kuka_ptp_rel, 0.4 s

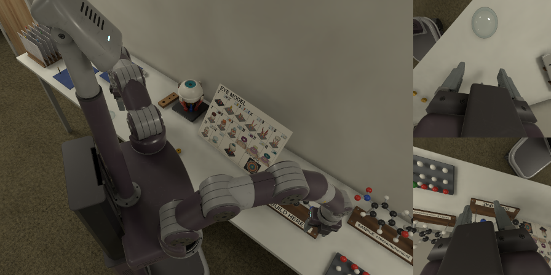R joints 12 40 25 72 1 42 113, 522 -285 231, 1 0 -100, -82 57 0, 52. L joints 95 63 26 53 0 38 67, 21 678 95, 0 -2 -100, 32 95 -2, 77. Torso joints 831. Base. Camera -13 -494 1275, 25 55 -80, 93 -36 4

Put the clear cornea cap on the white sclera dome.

R: PTP_REL {A1 0.03, A2 0.07, A3 -0.02, A4 -0.06, A5 0.01, A6 0.02, A7 -0.04}
L: PTP_REL {A1 7.19, A2 12.81, A3 -7.31, A4 -11.28, A5 0.01, A6 5.97, A7 -8.81}
